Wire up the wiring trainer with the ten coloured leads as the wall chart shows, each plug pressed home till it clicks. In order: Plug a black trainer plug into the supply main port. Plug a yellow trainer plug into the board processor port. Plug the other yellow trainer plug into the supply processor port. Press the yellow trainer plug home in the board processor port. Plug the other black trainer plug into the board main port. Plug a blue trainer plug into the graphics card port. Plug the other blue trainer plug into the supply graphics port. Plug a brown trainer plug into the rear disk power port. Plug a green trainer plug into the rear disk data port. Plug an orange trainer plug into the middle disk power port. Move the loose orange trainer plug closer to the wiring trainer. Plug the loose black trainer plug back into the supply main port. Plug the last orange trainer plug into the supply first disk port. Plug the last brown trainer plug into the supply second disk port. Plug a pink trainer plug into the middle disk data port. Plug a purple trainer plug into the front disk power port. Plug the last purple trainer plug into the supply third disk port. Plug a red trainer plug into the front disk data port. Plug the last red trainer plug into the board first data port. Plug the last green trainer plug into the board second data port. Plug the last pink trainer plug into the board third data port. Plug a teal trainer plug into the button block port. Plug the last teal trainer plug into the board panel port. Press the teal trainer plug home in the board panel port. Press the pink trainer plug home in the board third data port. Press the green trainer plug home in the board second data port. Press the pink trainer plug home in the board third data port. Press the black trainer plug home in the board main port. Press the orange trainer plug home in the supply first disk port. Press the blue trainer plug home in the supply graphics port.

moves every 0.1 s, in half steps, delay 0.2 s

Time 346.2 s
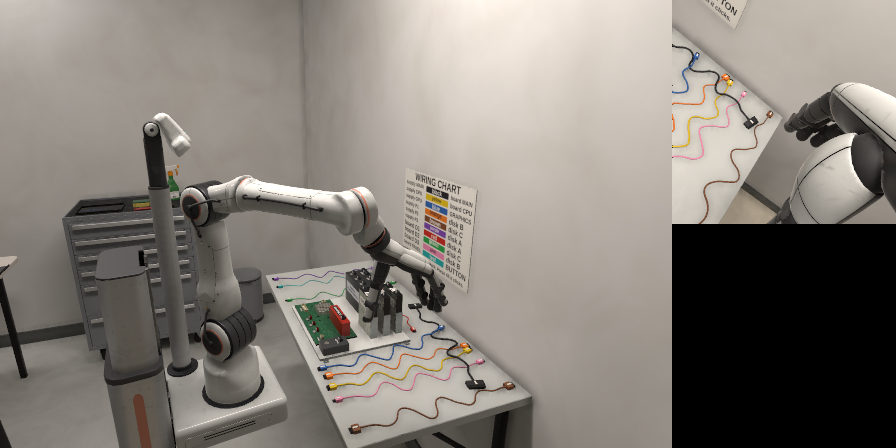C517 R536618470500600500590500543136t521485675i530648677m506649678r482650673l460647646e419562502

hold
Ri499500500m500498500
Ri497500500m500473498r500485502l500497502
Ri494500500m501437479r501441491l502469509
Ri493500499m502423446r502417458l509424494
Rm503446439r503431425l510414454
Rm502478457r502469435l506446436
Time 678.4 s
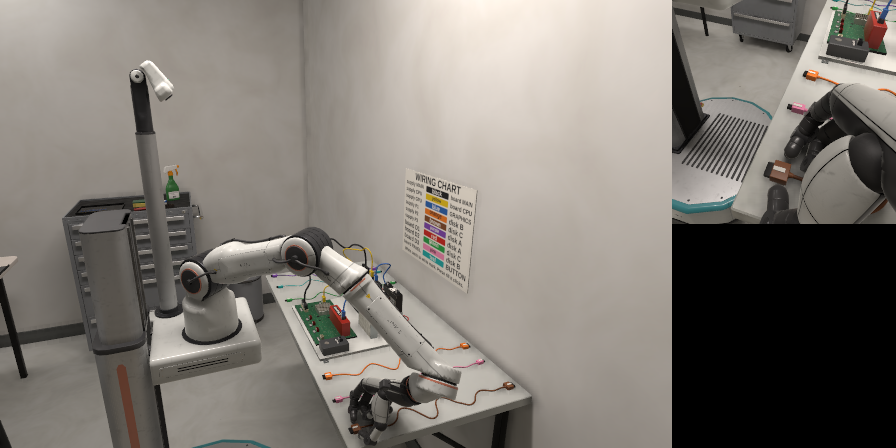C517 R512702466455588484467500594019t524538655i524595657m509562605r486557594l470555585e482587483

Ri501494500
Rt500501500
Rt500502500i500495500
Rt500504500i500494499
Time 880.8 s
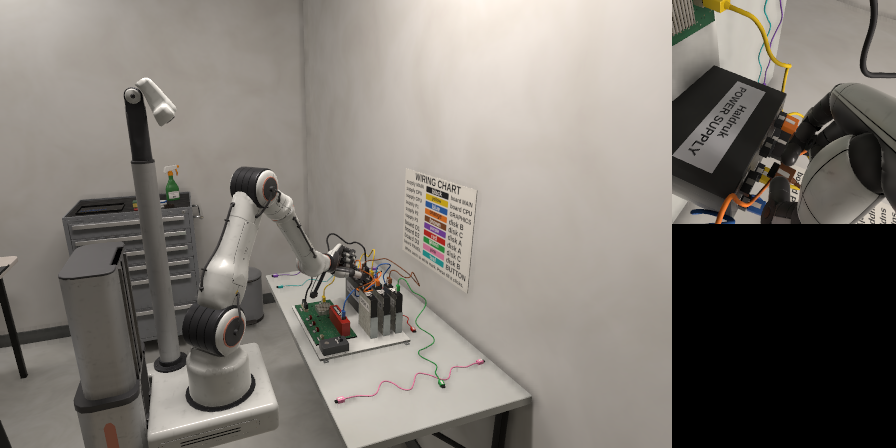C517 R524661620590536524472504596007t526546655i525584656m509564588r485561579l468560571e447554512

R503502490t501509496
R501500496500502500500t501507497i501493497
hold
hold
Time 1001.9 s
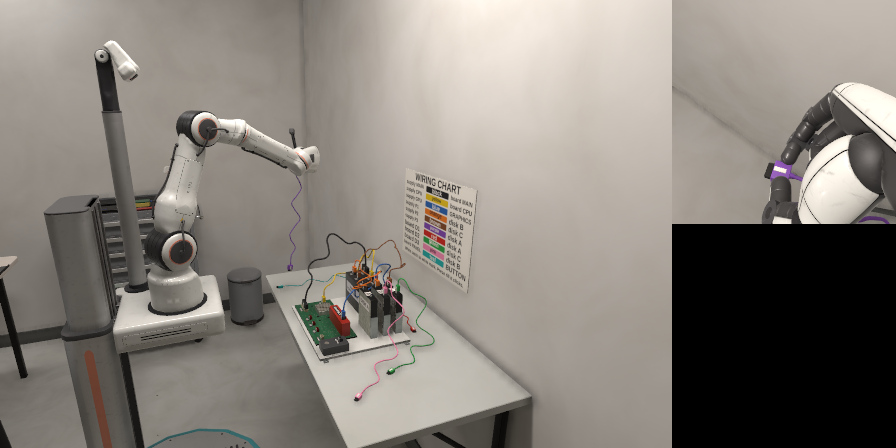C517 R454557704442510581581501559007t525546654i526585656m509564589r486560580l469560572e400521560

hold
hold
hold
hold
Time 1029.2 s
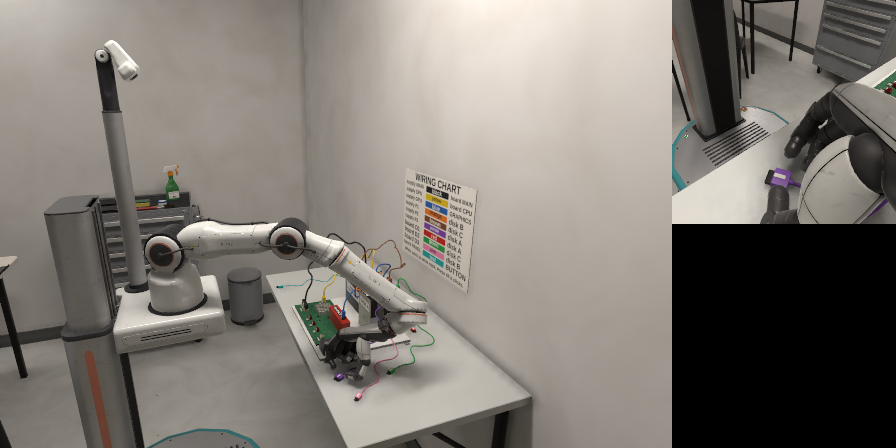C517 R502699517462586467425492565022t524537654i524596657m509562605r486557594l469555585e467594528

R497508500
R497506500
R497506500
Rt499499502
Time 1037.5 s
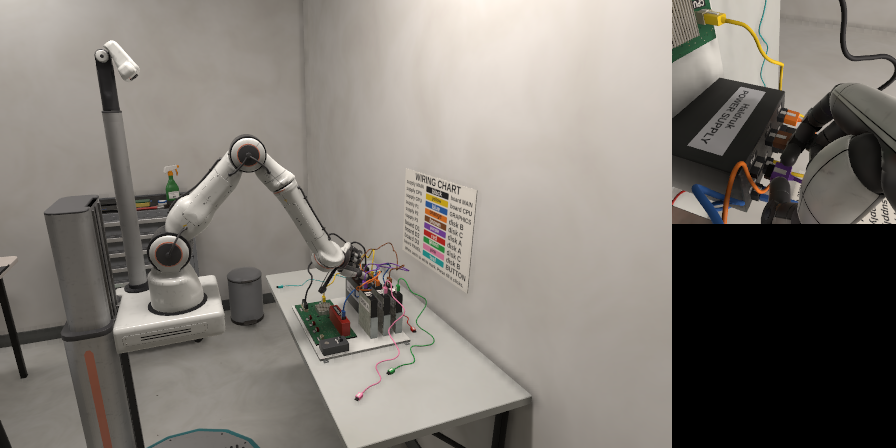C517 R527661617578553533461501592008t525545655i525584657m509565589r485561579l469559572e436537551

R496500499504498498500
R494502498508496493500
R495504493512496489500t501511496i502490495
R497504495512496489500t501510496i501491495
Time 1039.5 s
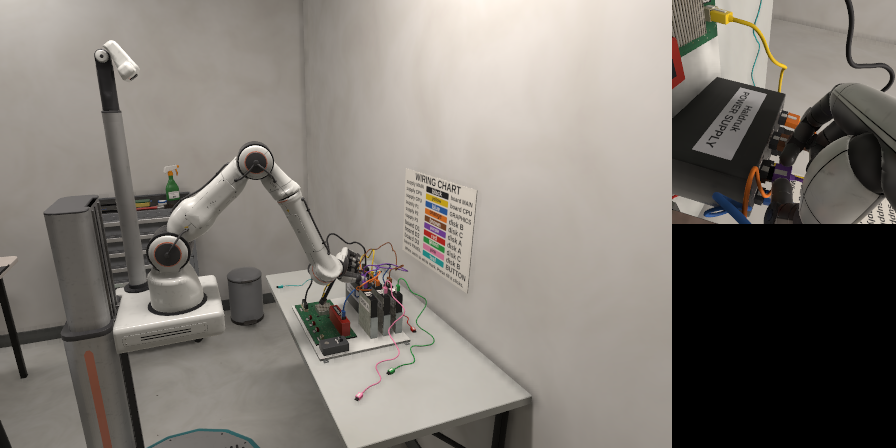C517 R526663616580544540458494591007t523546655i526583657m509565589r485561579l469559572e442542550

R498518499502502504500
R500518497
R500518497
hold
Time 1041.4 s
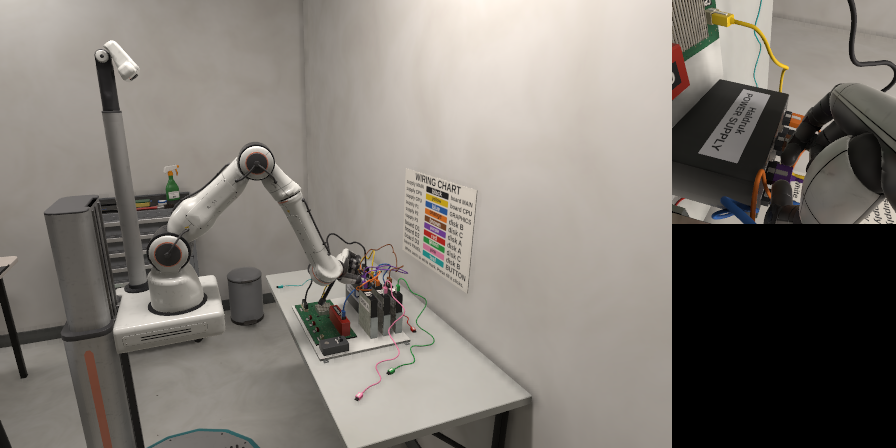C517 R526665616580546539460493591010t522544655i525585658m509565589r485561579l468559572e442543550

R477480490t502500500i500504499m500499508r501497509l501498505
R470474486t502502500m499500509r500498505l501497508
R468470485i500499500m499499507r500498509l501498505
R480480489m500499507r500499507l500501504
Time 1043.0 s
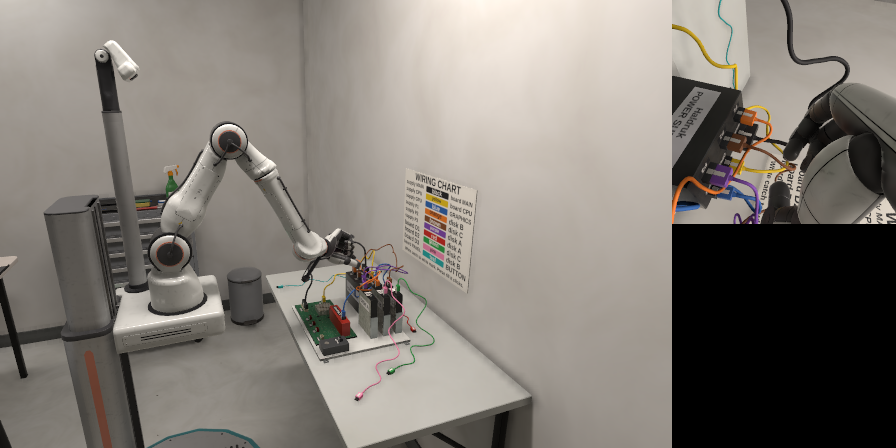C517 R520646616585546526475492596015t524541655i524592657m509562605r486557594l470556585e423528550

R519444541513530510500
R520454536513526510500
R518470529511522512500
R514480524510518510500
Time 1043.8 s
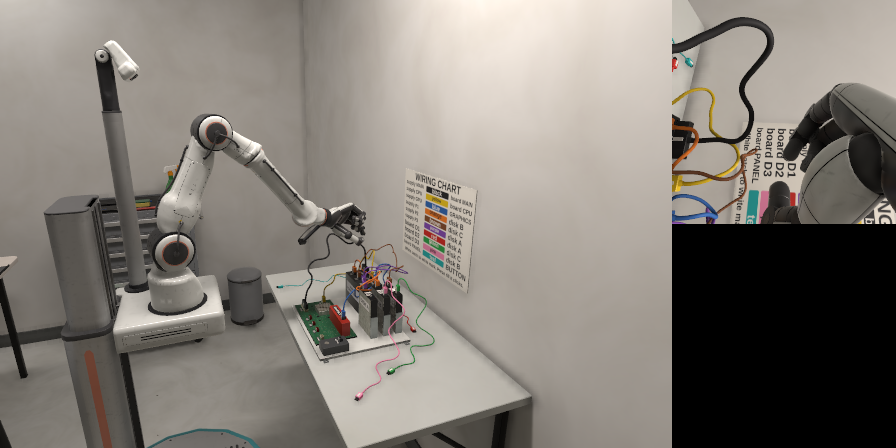C517 R527628630583556500515478596015t524541655i524592657m509562605r486557594l470556585e410523556

hold
hold
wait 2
R499498494
hold
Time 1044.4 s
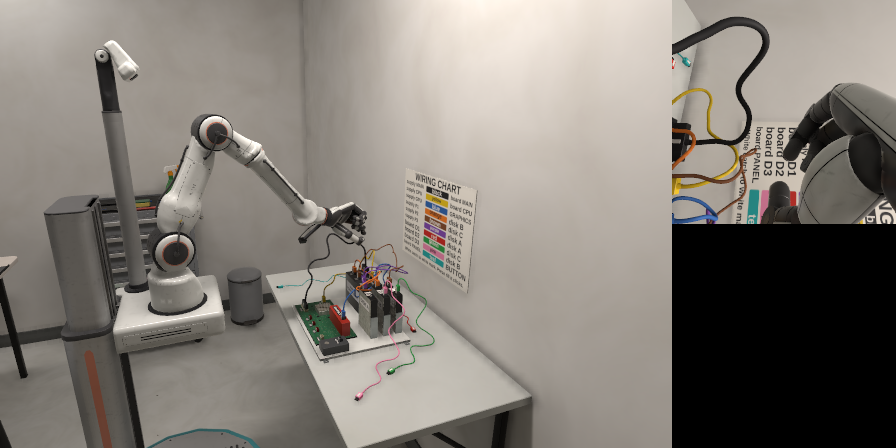C517 R528628630582557500516477596015t524541655i524592657m509562605r486557594l470556585e410523556

hold
hold
B501503500
B502512500
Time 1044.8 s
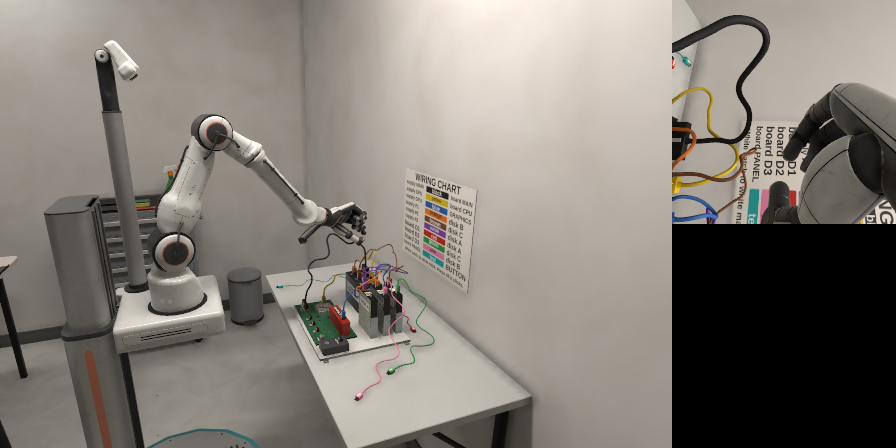C517 R528628630582557500516477596015t524541655i524592657m509562605r486557594l470556585e410523556

B504525501
B507538501
B509549501
B510556501
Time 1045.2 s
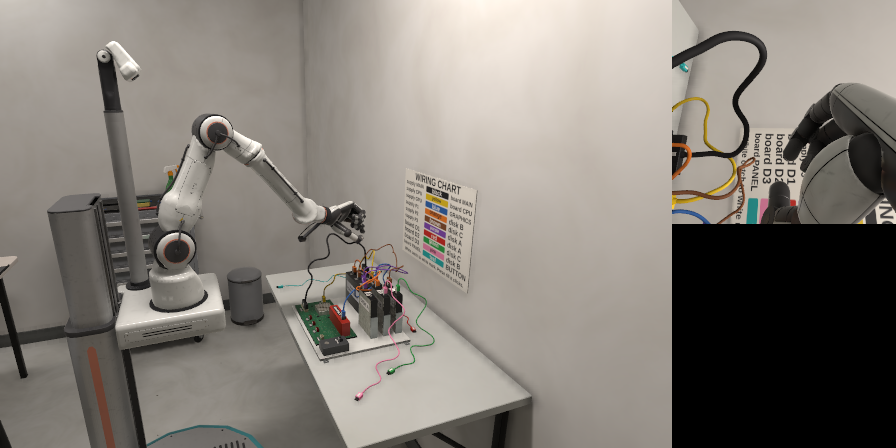C517 R527628634582557501515477596015t524541655i524592657m509562605r486557594l470556585e409523561

B511560501
B511561501
B510560501
B509555501
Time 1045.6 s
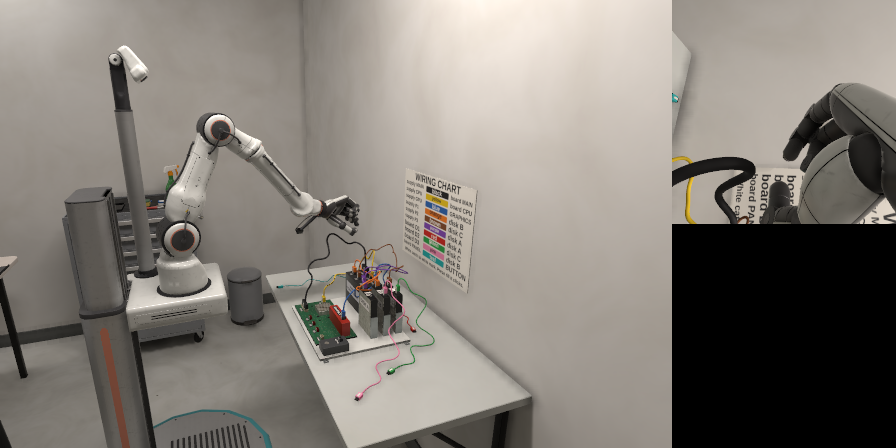C517 R522628662582557501515477596015t524541655i524592657m509562605r486557594l470556585e405523585

B508547501
B507536501
B505524500
B502510500
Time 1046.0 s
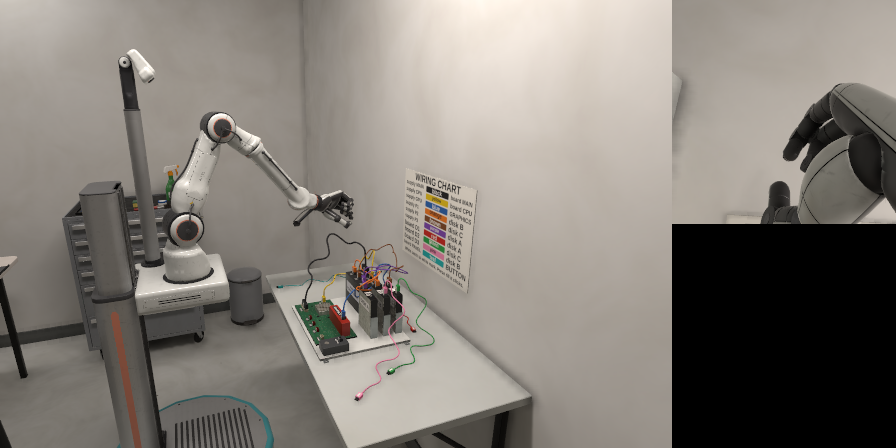C517 R517628683582557500515477596015t524541655i524592657m509562605r486557594l470556585e401523608

hold
hold
hold
hold
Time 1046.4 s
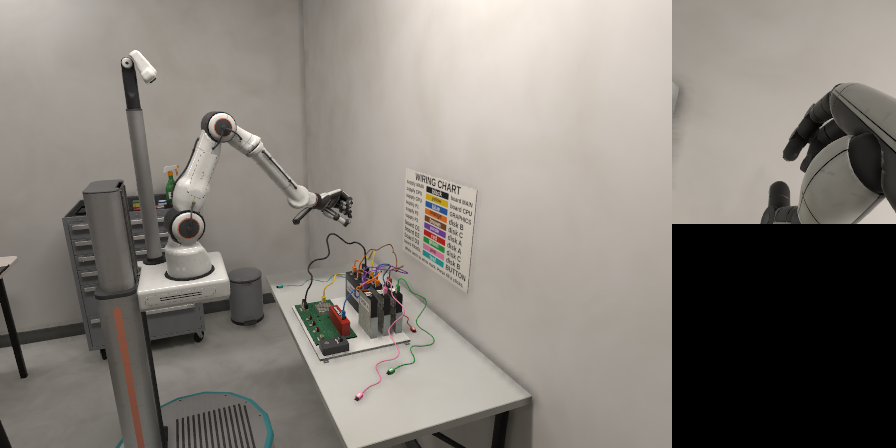C517 R516628689582557500515477596015t524541655i524592657m509562605r486557594l470556585e400523615

hold
hold
R503496502503504502500
R507496508505508507500
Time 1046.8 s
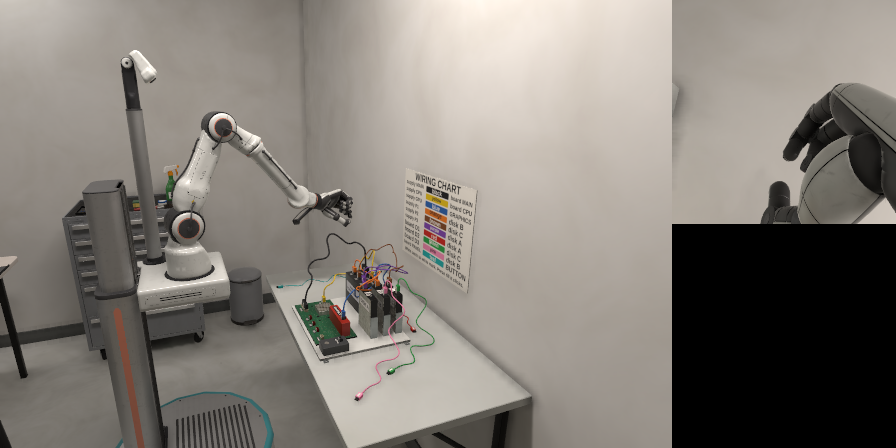C517 R516628689582557501515477596015t524541655i524592657m509562605r486557594l470556585e400523615

R508496512505510509500
R508496512507510511500
R508498512508512512500
R513500513512514514500
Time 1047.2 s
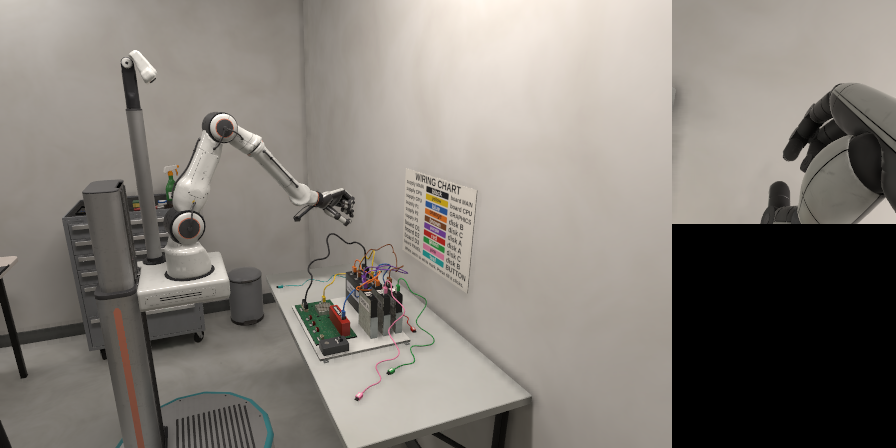C517 R518628691579562498522475594015t524541655i524592657m509562605r486557594l470556585e400524616

R518506516513518518500
R522514520516522525500
R524524521519524531500
R527534521522526533500
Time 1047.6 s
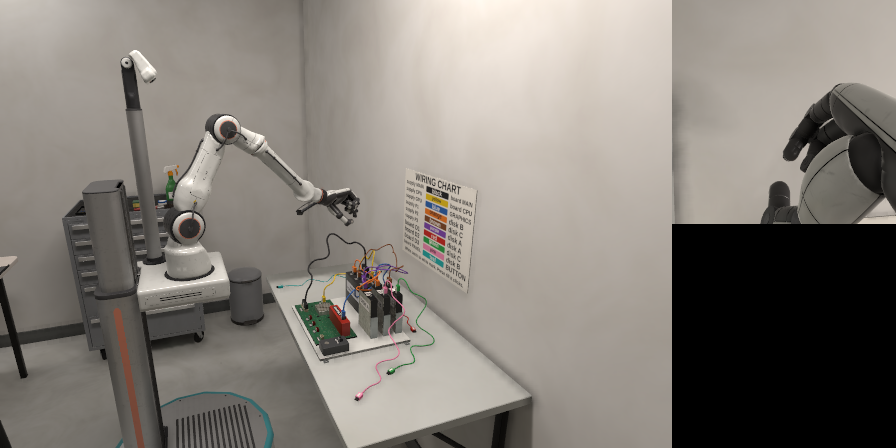C517 R521630695569572495537471588015t524541655i524592657m509562605r486557594l470556585e402525618

R529544518524526534500
R527552514525524536500
R527560511527524537500
R527564508525524536500
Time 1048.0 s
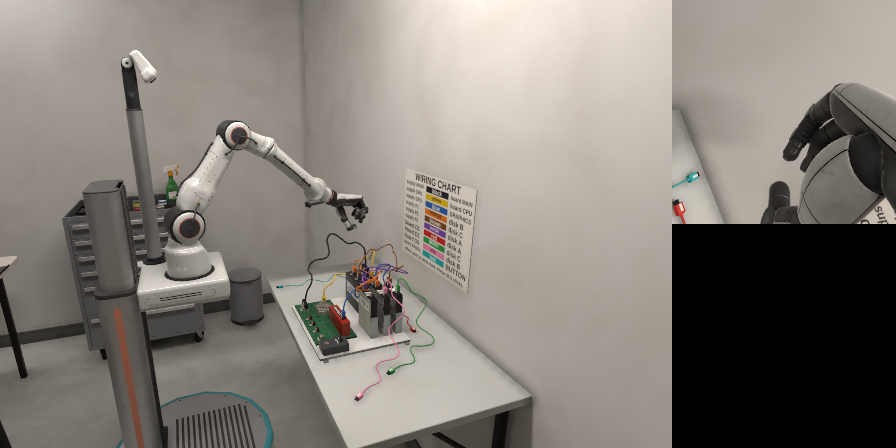C517 R526640700547588496560471574015t524541655i524592657m509562605r486557594l470556585e409531624

R525570504524522534500
R523572503525520533500
R523572503525520530500
R523572500524518527500
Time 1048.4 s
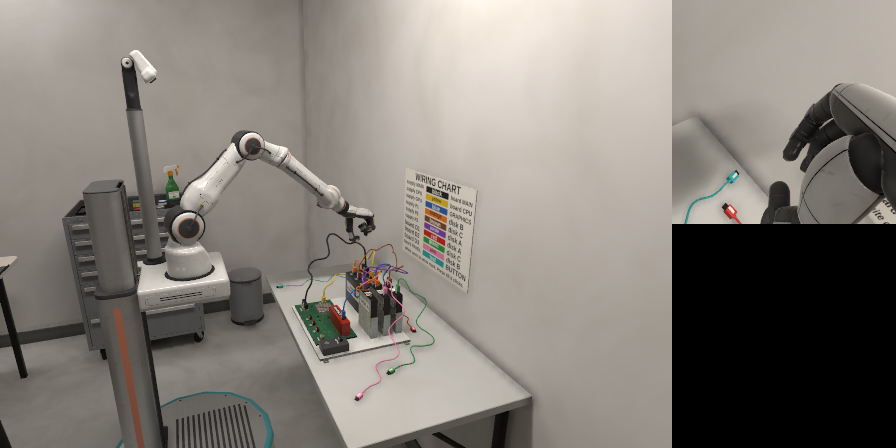C517 R530656702521598508579479558015t524541655i524592657m509562605r486557594l470556585e421540627

R521576496523518526500
R519576492523518526500
R516572490523516523500
R514566488519514521500
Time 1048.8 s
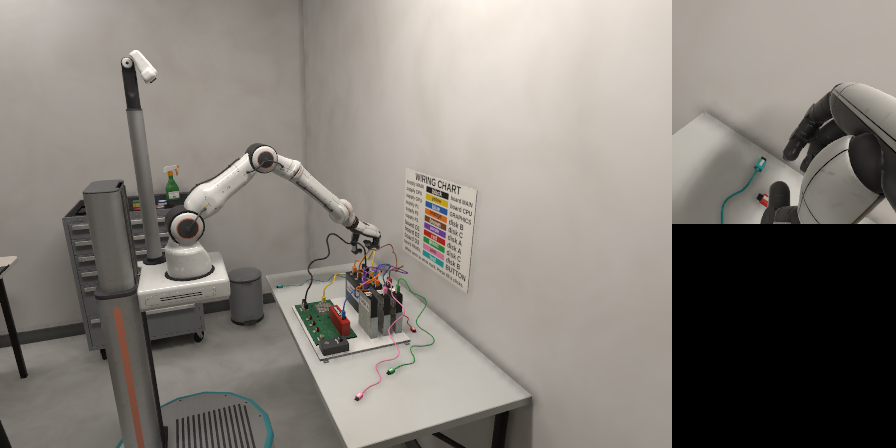C517 R533673703501597522589489544015t524541655i524592657m509562605r486557594l470556585e432552629

R510554487514512514500
R507540488510510510500
R503524490506506505500
R502518491503504502500
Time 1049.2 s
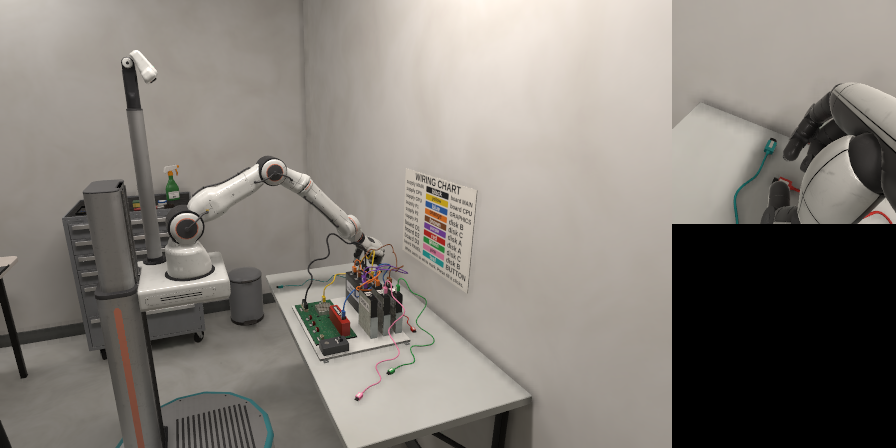C517 R535686702490593534594498534015t524541655i524592657m509562605r486557594l470556585e440563628

R501512493502504501500
R499506494502502501500
hold
R500498497
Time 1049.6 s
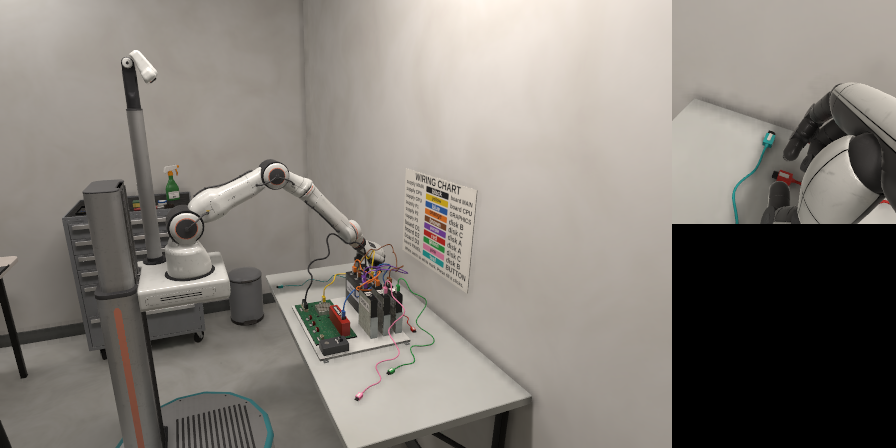C517 R536690701488592537595500531015t524541655i524592657m509562605r486557594l470556585e442567628

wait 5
R497498500
hold
hold
hold
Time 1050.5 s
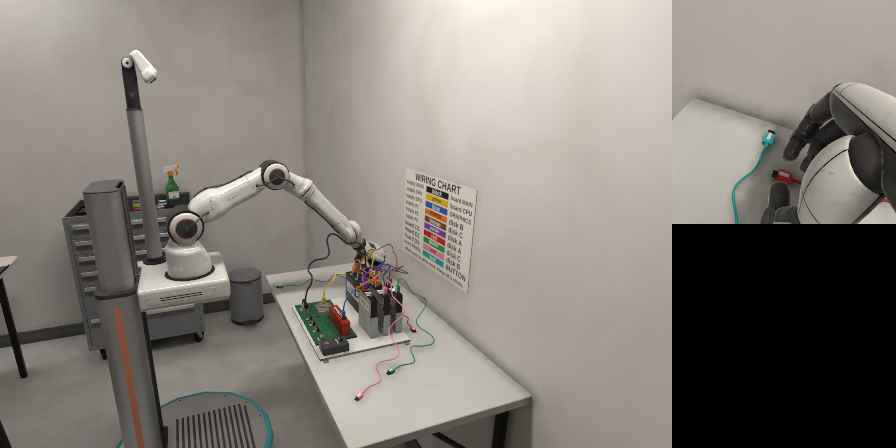C517 R536690701488592537595500531015t524541655i524592657m509562605r486557594l470556585e442567628

R511504496
R524514496502498501500
R524528496503496502500
R517536498
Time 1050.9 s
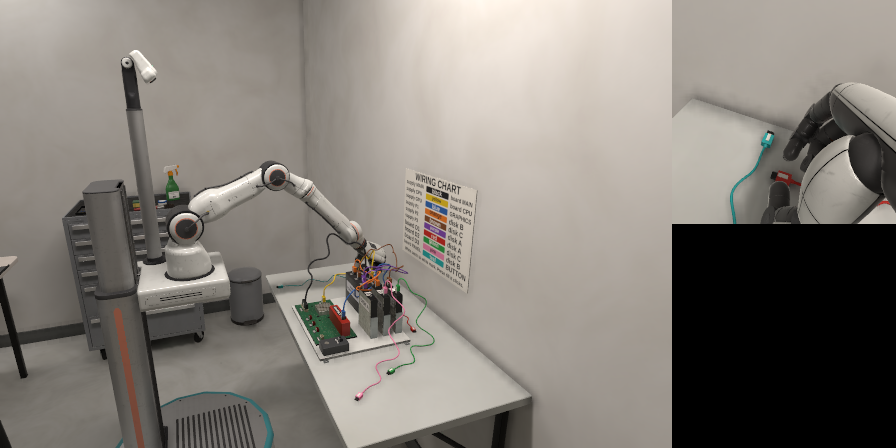C517 R537691700488592537595500532015t524541655i524592657m509562605r486557594l470556585e442568628

R510534497
R504528498
R501520498
R498514499
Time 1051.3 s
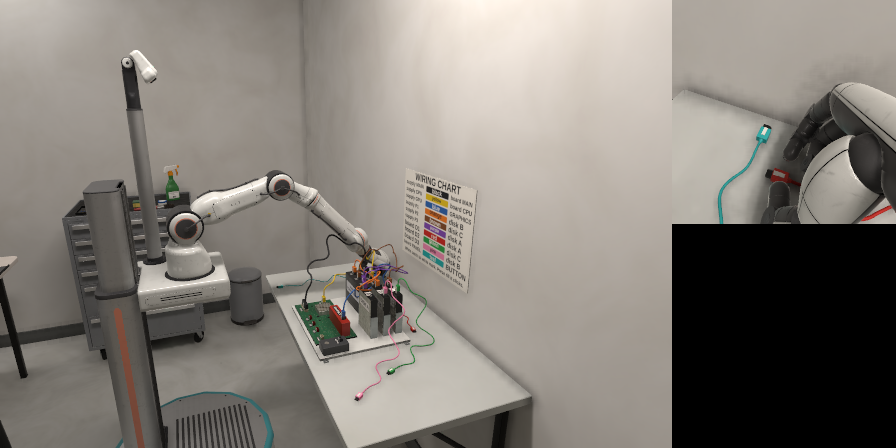C517 R541698700486591538594501534015t524541655i524592657m509562605r486557594l470556585e446577628

R498508499
R498506499
hold
hold
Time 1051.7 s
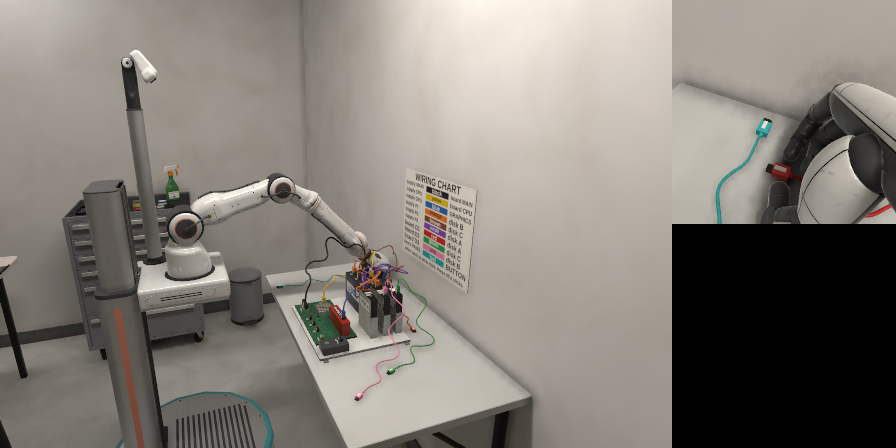C517 R541702700486591538594501533015t524541655i524592657m509562605r486557594l470556585e447579628

hold
R498500499
R498502499
hold
hold
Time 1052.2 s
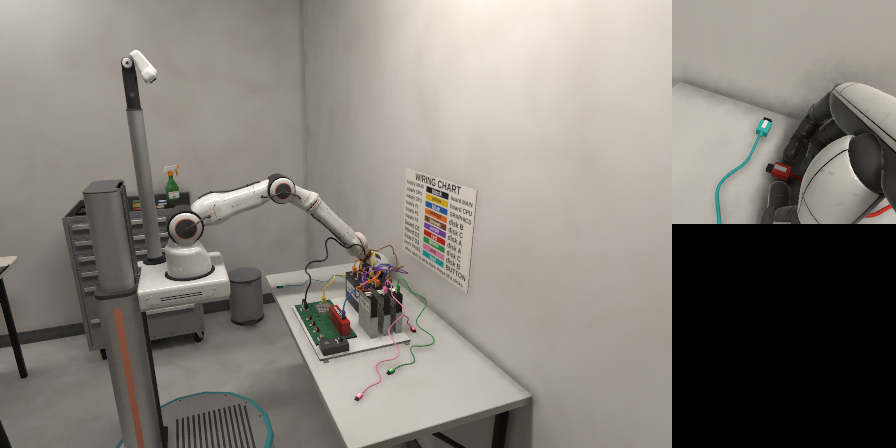C517 R541703700486591538594500533015t524541655i524592657m509562605r486557594l470556585e447580628

Rt500503500i500497500
R500496497t500505500i500495500
hold
Rt500503500i501495500
Rt500502500i501495500
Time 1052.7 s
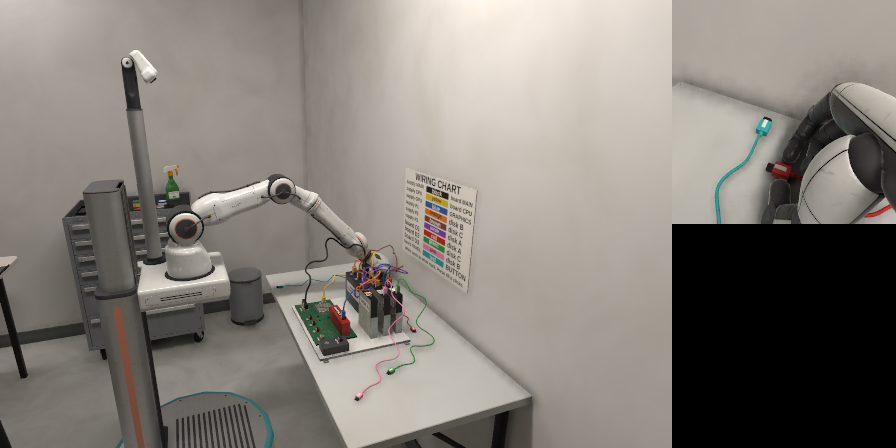C517 R541703700486591538594500533010t524544655i525589657m509562605r486557594l470556585e447580628

Rt500502500i501495500
Rt500503500i500495500
Rt500503500i500495500
Rt500504500i500495500
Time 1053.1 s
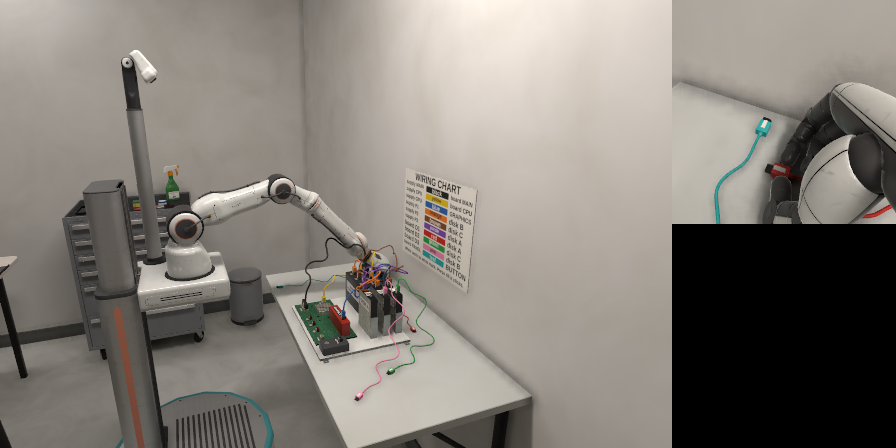C517 R541703700486591538594500533005t524547655i526584657m509562605r486557594l470556585e447580628

Rt501502498i501497498
Rt501508495i502491494m500500497r500501497l500500497
Rt502515492i503485491m500499495r500500496l501500496
Rt502517492i503484491r500500496l501501496
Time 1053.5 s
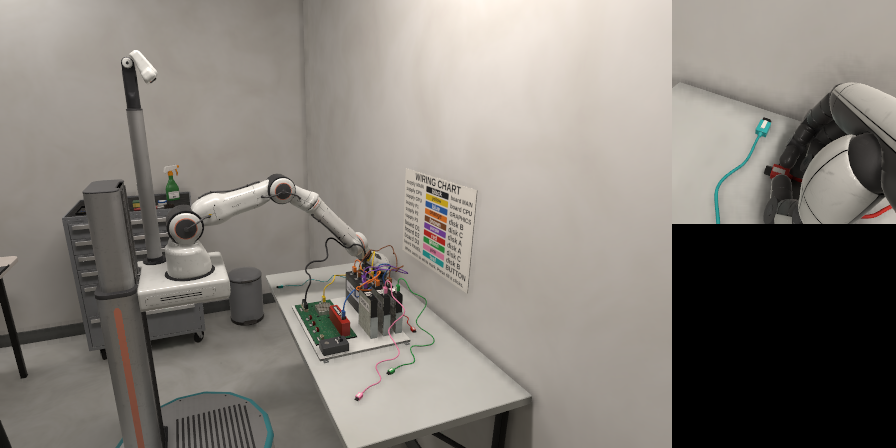C517 R541702700486591538594500533001t524549655i526580657m509562605r486557594l470556585e447580628

R497496500i503483491m500500495r500500496l501501496
R496490502502502501500m500500496r500500496l501501496
R496482505504504501500t502517492m500500496r500501496
R495470509506504502500m500500496r500501496l500501497
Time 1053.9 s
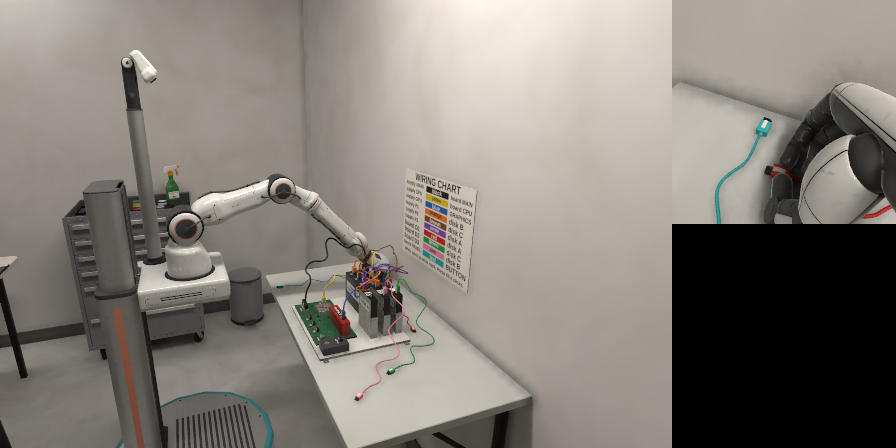C517 R541702701486591538594500533000t524550654i526580657m509562598r486557588l470557579e447580628

R492460514509504502500m500500496r500501496l500501497
R489444520512506504500m500500496r499501496l500501497
R487430526516504505500m500501496r499501497l500501497
R485414532522502507500
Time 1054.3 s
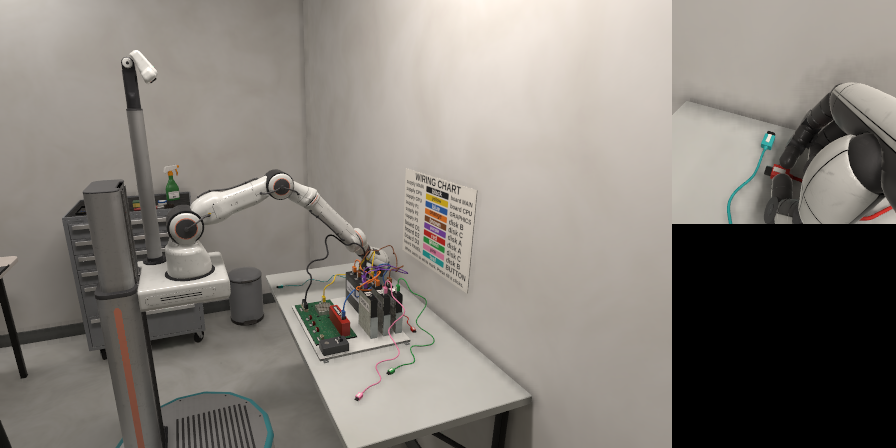C517 R540695703486589544596500529000t524550654i526580657m509562593r486558583l470558575e446576628

R482408532524500509500m500502498r500502498
R482402532524500509500
R482402529525500510500
R482402529527500508500
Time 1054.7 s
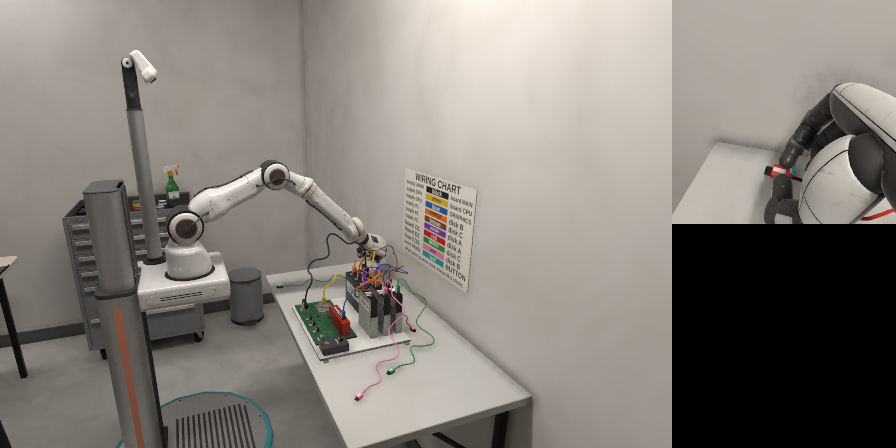C517 R537677711483580557596501527000t524550654i526580657m509563590r486560580l469559573e442567627

R483400525527500508500
R484398523524500509500
R485398519524500509500
R485398516524500509500
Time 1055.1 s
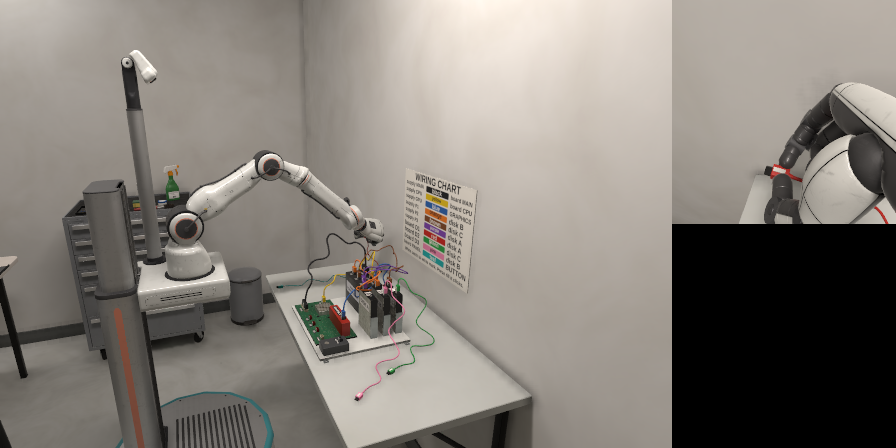C517 R533655718480567571596501526001t524550654i526580657m509564589r486560580l469559573e438558625

R486398512524500509500
R488396508523500506500
R488396506523500506500
R486396502522500507500
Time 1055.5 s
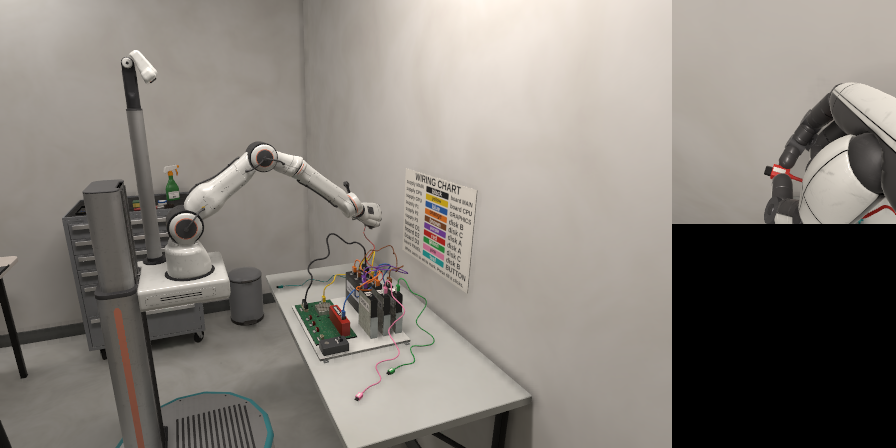C517 R530632722477553582597503526001t524550654i526580657m509564589r486560580l469559573e433550623

R487396497521500506500
R488394493519502505500
R489394488516502505500
R488394486515500504500
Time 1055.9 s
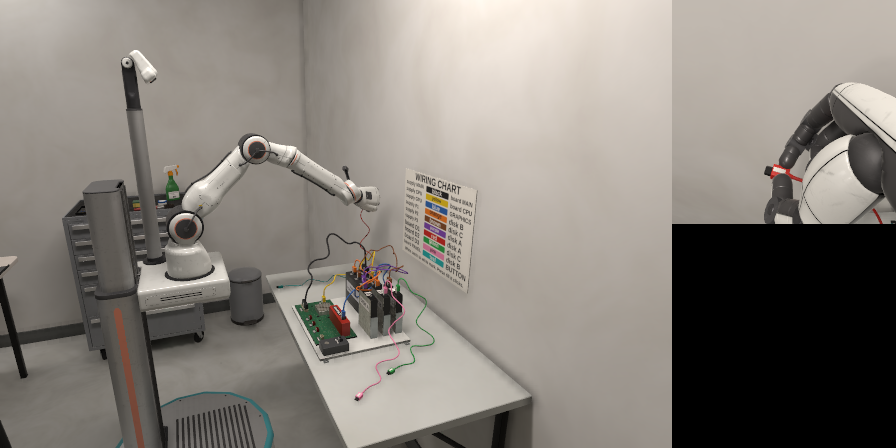C517 R527609723476539589597503525001t524550654i526580657m509564589r486560580l469559573e427542619

R489396481513500503500
R487396477513500503500
R487398474512502504500
R489408476510502503500
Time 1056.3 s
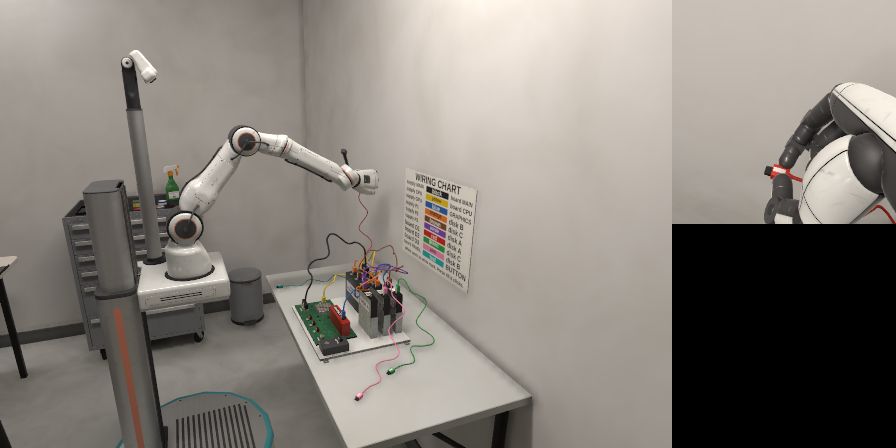C517 R525586720477529593597503523001t524550654i526580657m509564589r486560580l469559573e420535615

R490420477507500501500
R492438481504500501500
R494452485504500501500
R496464489
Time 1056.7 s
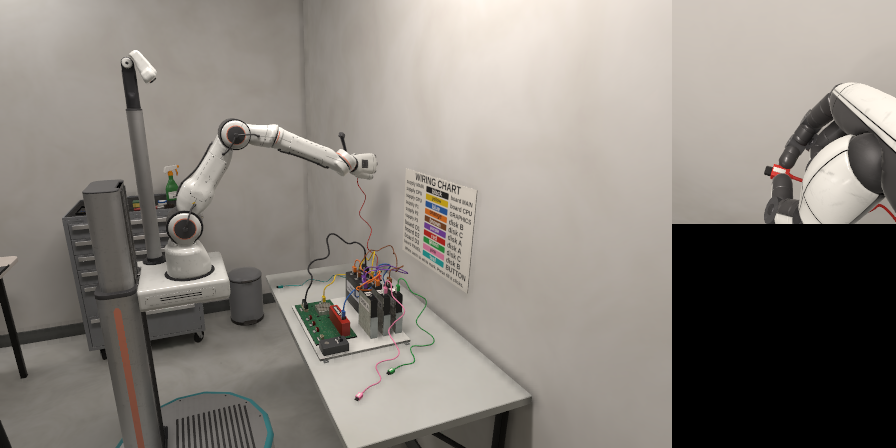C517 R523567716478522595597503522001t524550654i526580657m509564589r486560580l469559573e413529611

R496470489
R496478492
R497484495503500500500
R497488495
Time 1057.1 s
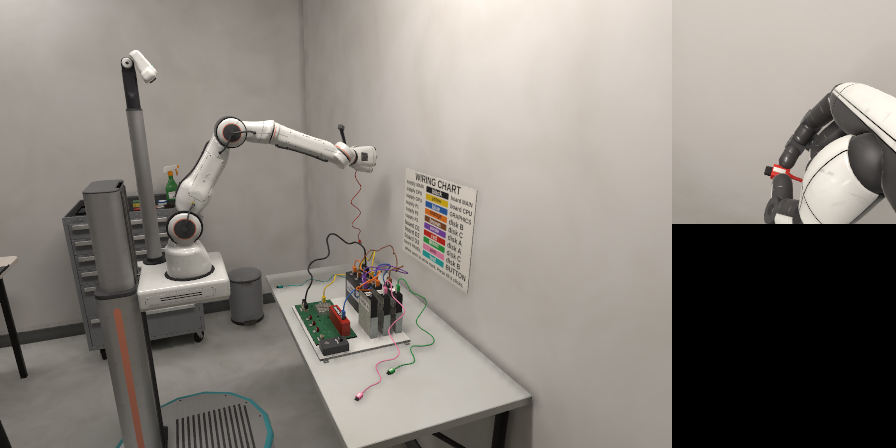C517 R522561714478521595597504522000t524550654i526580657m509564589r486560580l469559573e410527609

R497490495
R497490495
R498492496
hold
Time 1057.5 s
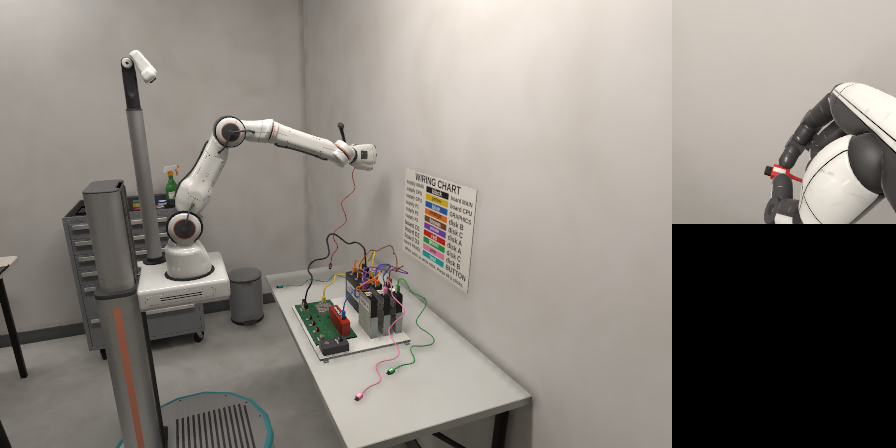C517 R522558713478520595597503522001t524550654i526580657m509564589r486560580l469559573e410526609

hold
hold
hold
hold
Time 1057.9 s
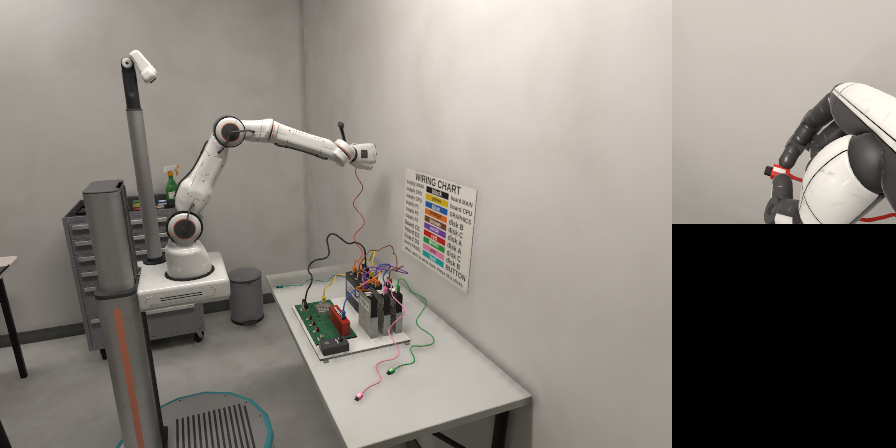C517 R522558713478520595597503522000t524550654i526580657m509564589r486560580l469559573e409526609

hold
hold
hold
hold
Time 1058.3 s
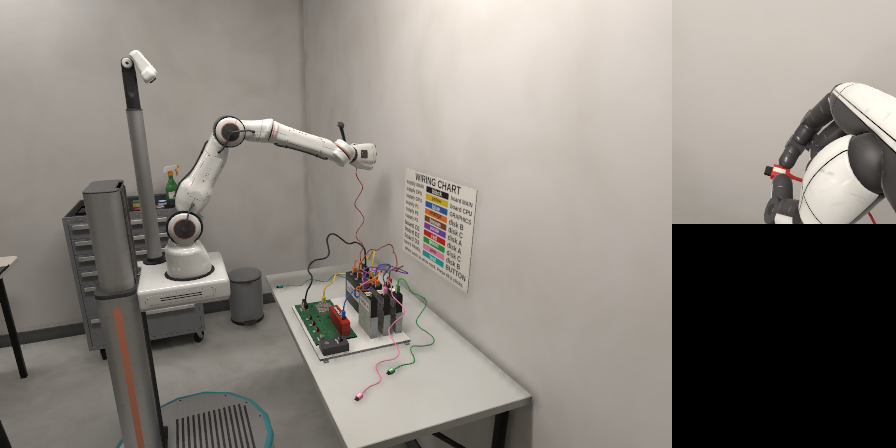C517 R522558713478520595597503522000t524550654i526580657m509564589r486560580l469559573e409526609

hold
hold
hold
hold
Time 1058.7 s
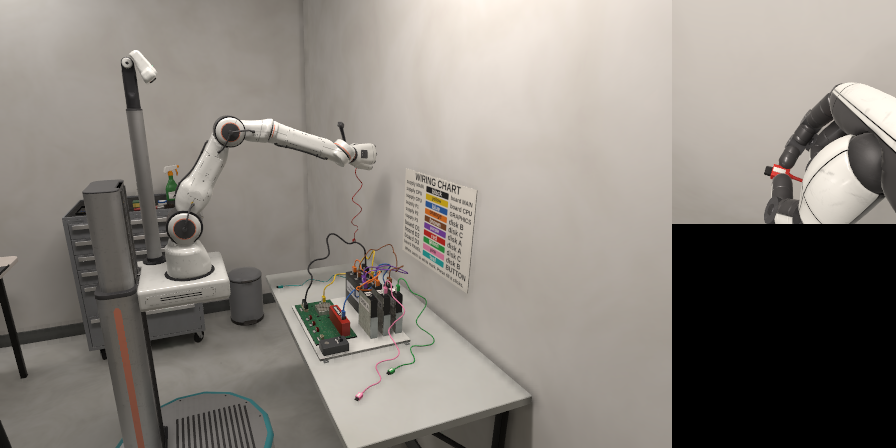C517 R522558713478520595597503522000t524550654i526580657m509564589r486560580l469559573e409526609

hold
hold
hold
Rt503517493i503483490r499501499
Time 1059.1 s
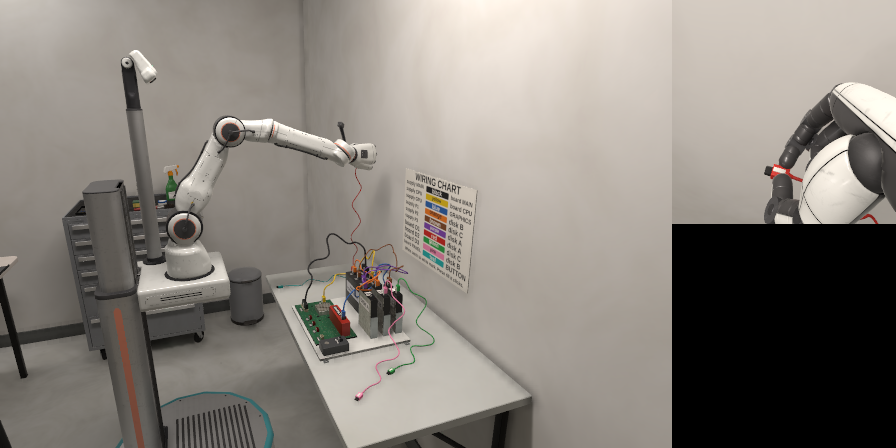C517 R522558713478520595597503522000t524550654i526580657m509564589r486560580l469559573e409526609

hold
hold
hold
hold
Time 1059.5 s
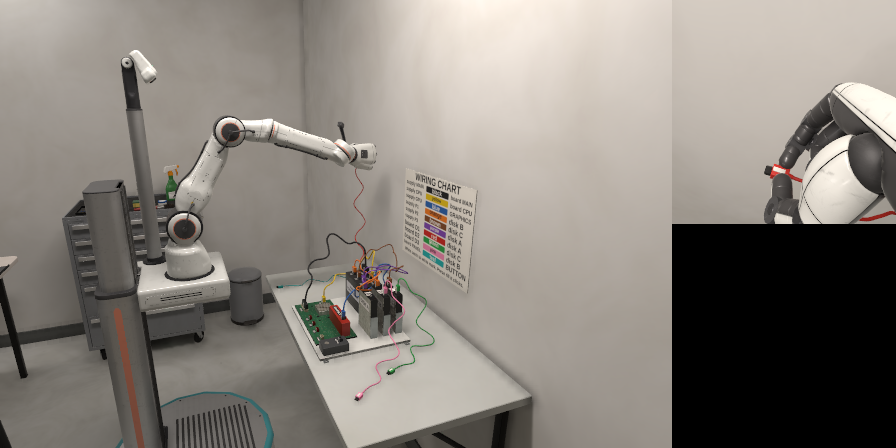C517 R522558713478520595597503522000t524550654i526580657m509564589r485561580l469559572e409526609

hold
hold
hold
hold
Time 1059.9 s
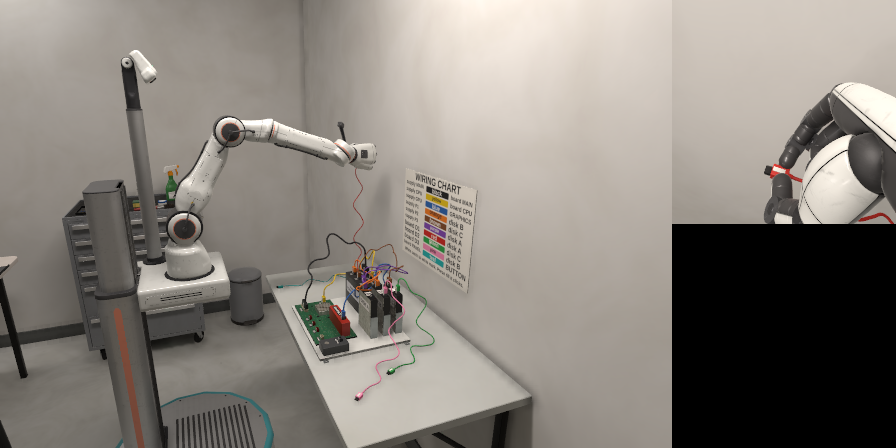C517 R522558713478520595597503522000t524550655i526580657m509564589r485561579l469559572e409526609

hold
hold
hold
hold
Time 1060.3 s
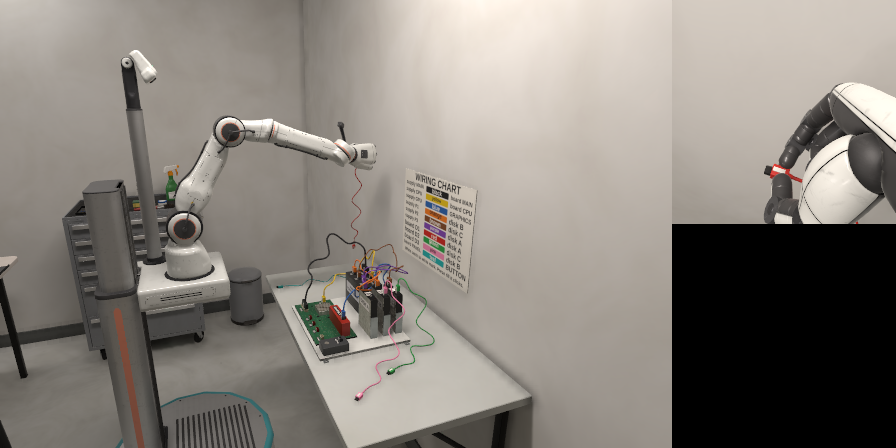C517 R522558713478520595597503522000t524550655i526580657m509564589r485561579l469559572e409526609

hold
hold
hold
hold
